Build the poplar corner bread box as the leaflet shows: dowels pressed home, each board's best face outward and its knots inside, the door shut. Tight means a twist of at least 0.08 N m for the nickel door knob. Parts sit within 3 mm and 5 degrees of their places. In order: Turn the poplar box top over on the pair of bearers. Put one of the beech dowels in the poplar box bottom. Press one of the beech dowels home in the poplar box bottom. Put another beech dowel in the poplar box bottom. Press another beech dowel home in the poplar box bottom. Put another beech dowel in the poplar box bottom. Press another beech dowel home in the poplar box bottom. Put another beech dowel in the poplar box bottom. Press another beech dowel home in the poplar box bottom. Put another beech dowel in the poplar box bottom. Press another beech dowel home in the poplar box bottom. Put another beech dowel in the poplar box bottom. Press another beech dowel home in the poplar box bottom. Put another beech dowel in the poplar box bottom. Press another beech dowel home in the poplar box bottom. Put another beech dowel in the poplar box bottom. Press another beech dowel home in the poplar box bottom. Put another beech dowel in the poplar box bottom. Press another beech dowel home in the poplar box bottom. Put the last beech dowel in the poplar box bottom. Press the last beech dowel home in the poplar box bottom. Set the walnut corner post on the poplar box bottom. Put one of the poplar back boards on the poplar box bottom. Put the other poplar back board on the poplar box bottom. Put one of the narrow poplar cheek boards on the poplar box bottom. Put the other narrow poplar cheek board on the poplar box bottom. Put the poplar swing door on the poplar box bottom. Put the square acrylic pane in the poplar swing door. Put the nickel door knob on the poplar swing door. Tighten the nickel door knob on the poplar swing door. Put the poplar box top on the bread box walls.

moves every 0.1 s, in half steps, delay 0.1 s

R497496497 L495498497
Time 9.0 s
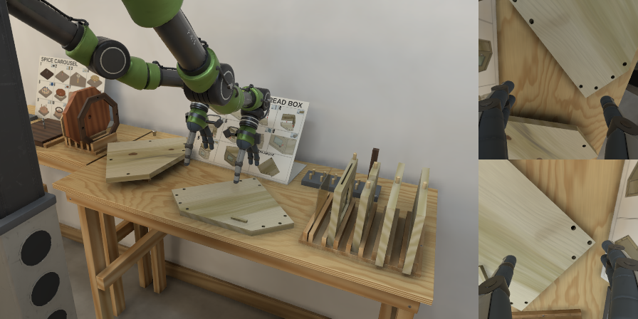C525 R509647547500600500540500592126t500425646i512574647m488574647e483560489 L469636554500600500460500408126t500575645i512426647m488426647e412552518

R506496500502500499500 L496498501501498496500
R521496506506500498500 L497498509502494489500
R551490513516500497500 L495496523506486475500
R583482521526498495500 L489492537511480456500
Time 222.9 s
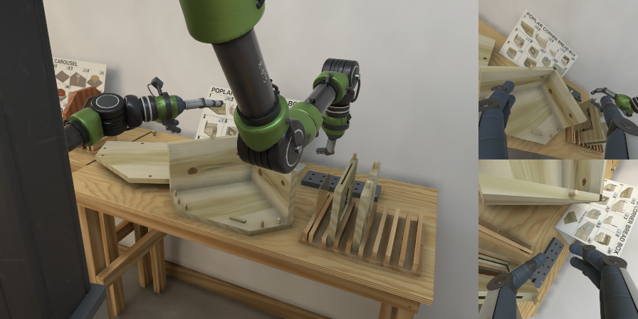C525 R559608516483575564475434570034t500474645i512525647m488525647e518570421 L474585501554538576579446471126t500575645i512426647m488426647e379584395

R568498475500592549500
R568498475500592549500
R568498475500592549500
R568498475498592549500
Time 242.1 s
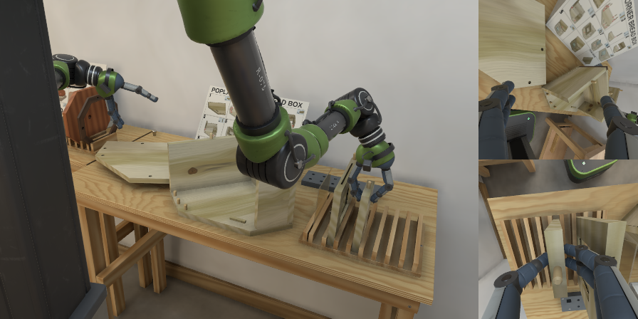C525 R586627475498600501409498542017t500482645i512516647m488515647e517574414 L421600552561578516579440491126t500575645i512426647m488426647e378564458

Rt500508497i500492497m500495498
Rt500515494i500488495m500491496
Rt500516494i500487496m500489496
Ri500488495
Rm500489496
Ri500487495
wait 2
R499488498
R499476498
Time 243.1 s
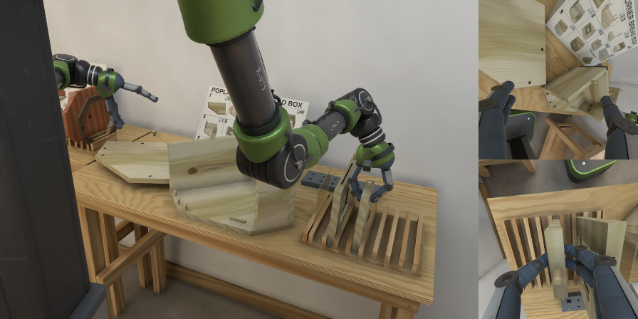C525 R586627475498600501409498542013t500483644i512514646m488514646e517574414 L421600552561578516579440491126t500575645i512426647m488426647e378564458

R497452499
R496432499501498497500
R492410503501496496500
R485392507500494494500
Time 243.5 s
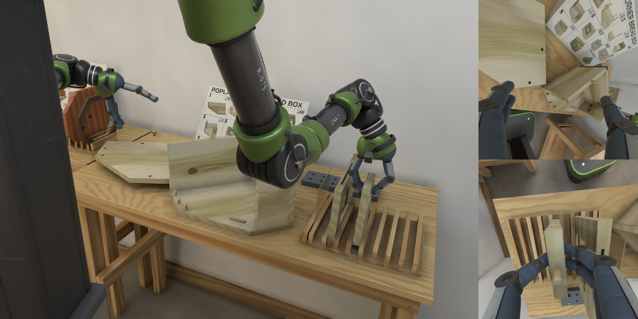C525 R585619476499600501409499542013t500483644i512514646m488514646e517574414 L421600552561578516579440491126t500575645i512426647m488426647e378564458

R477376514499492490500
R469368521498490488500
R459366529498486488500
R448368534498484488500
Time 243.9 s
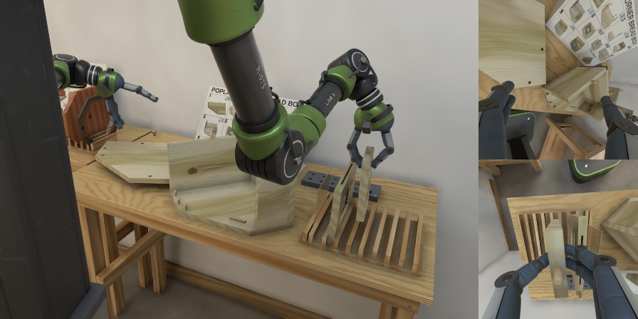C525 R582602478504600501407504538013t500483644i512514646m488514646e517573416 L421600552561578516579440491126t500575645i512426647m488426647e378564458

R434380541499480492500
R417396547500476494500
R402418554502472499500
R389438559503470503500
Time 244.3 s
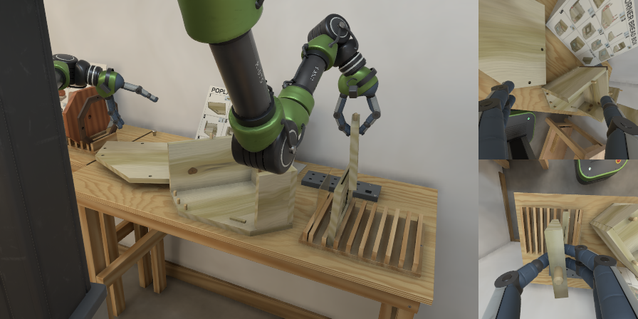C525 R570582486509600501404508525013t500483644i512514646m488514646e513571423 L421600552561578516579440491126t500575645i512426647m488426647e378564458

R379460562503468508500
R372476564503468509500
R369488563503468509500
R366496560503470509500
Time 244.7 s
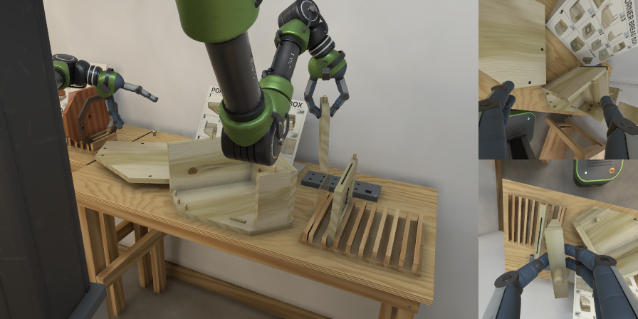C525 R554577496505600504401505511013t500483644i512514646m488514646e509570427 L421600552561578516579440491126t500575645i512426647m488426647e378564458

R365504556503472509500
R364512552503474508500
R362520548502476506500
R361526545500476506500
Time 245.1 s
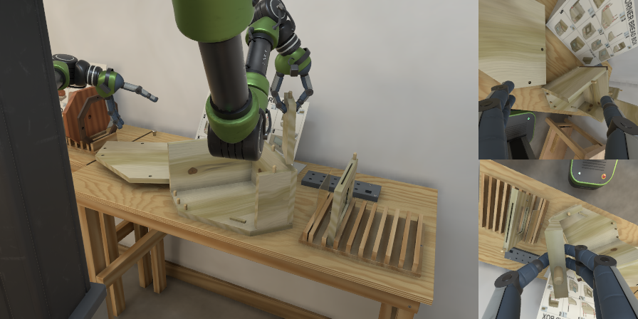C525 R532578505501600505400501495013t500483644i512514646m488514646e502570429 L421600552561578516579440491126t500575645i512426647m488426647e378564458

R363536538499478504500
R363544533497482503500
R366552528496484501500
R367556524494486502500
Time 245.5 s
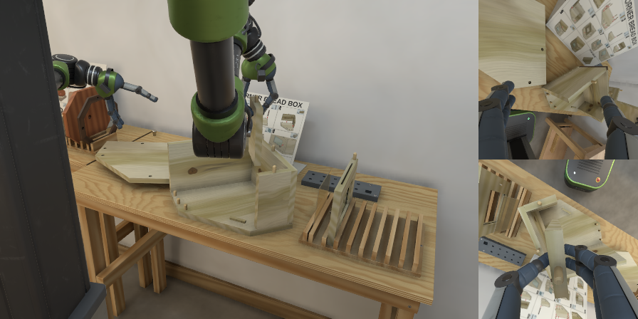C525 R511584512498600504401499484013t500483644i512514646m488514646e493570430 L421600552561578516579440491126t500575645i512426647m488426647e378564458

R368560521496486501500
R369564519496486499500
R371566518496488499500
R370568516496488501500
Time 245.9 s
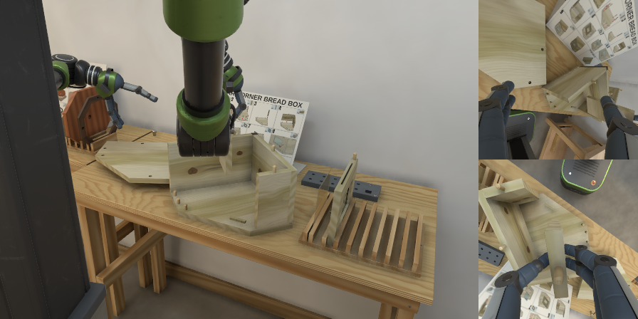C525 R490594516498600501403498477013t500483644i512514646m488514646e485569431 L421600552561578516579440491126t500575645i512426647m488426647e378564458

R370566516498486501500
R370566516500486500500
R379564516500488500500
R392562511501490502500
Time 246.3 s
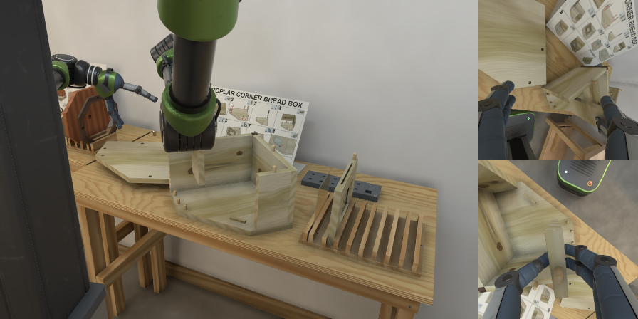C525 R470605519499600499405498470013t500483644i512514646m488514646e477567432 L420600552561578516579440491126t500575645i512426647m488426647e378564458

R417556509501492502500
R442552505501494502500
R466540501
R485530499t500513495m500488495
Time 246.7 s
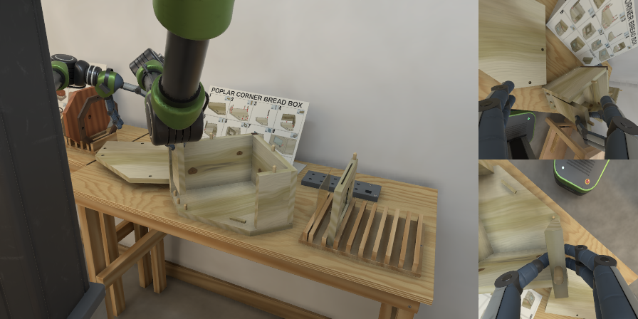C525 R456615521498600499406498466013t500484644i512514646m488514646e471564434 L420600552561578516579440491126t500575645i512426647m488426647e378564458

hold
hold
hold
R503500497
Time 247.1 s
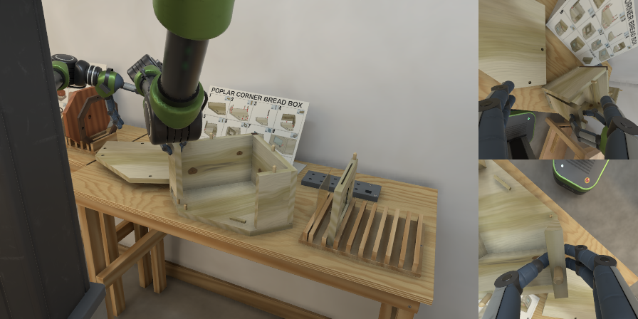C525 R455618522498600499406498465013t500483644i512514646m488514646e470564434 L420600552561578516579440491126t500575645i512426647m488426647e378564458

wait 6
R503496497
hold
hold
R503498497
hold
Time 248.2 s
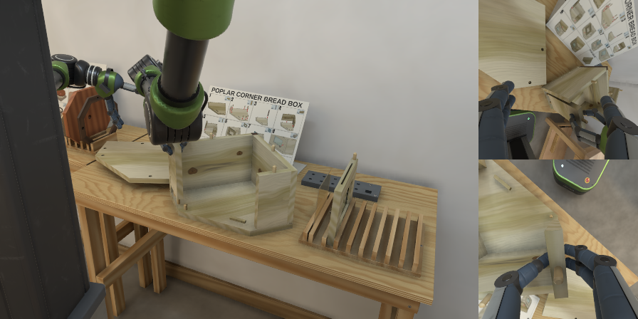C525 R455618522498600499406498465013t500483644i512514646m488514646e470564434 L420600552561578516579440491126t500575645i512426647m488426647e378564458

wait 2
R502500499
R499504504
R498506507
R499506509
R498504507
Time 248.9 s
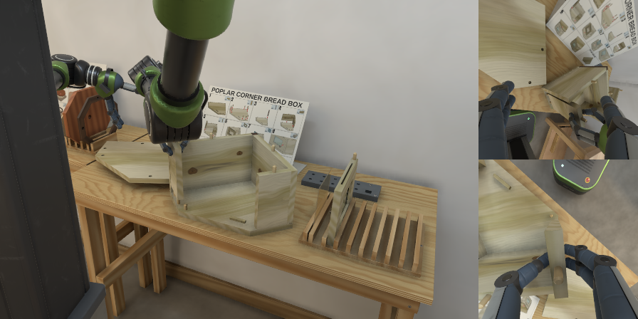C525 R455619522498600499406498465013t500483644i512514646m488514646e470564435 L420600552561578516579440491126t500575645i512426647m488426647e378564458

R499502504
hold
hold
hold
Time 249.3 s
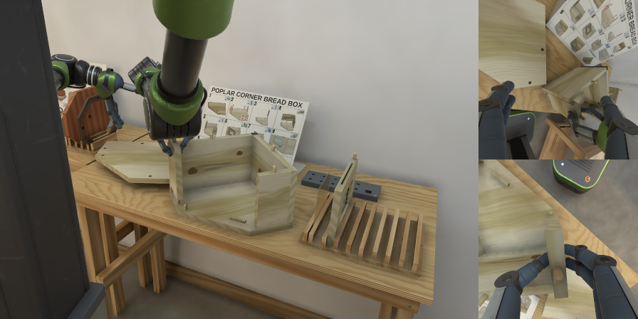C525 R455620524498600499406498465013t500483644i512514646m488514646e470563436 L420600552561578516579440491126t500575645i512426647m488426647e378564458

R503498497498500501500
hold
hold
hold
R501498497
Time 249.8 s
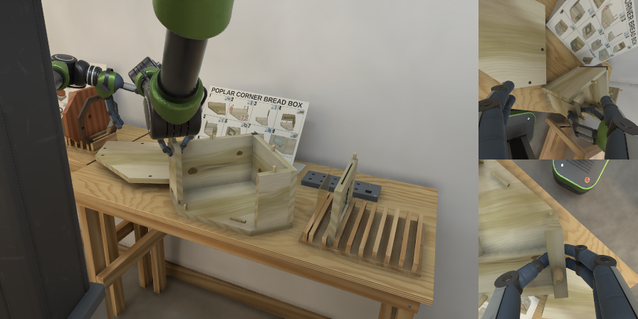C525 R455620524498600498406497465013t500483644i512514646m488514646e470562437 L420600552561578516579440491126t500575645i512426647m488426647e378564458

R501500497
R499502498
R499504498
R499508498
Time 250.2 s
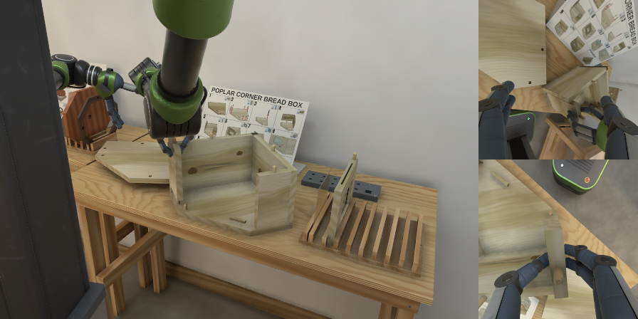C525 R455620524498600498406497465013t500483644i512514646m488514646e470562437 L420600552561578516579440491126t500575645i512426647m488426647e378564458

R501512497
R501520497
R501524497
R501522497
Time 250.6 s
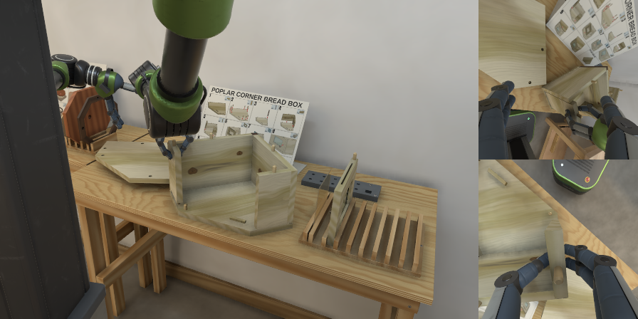C525 R454623524498600498406497465013t500483644i512514646m488514646e469562437 L420600552561578516579440491126t500575645i512426647m488426647e378564458

R503518495
R501510497
hold
hold
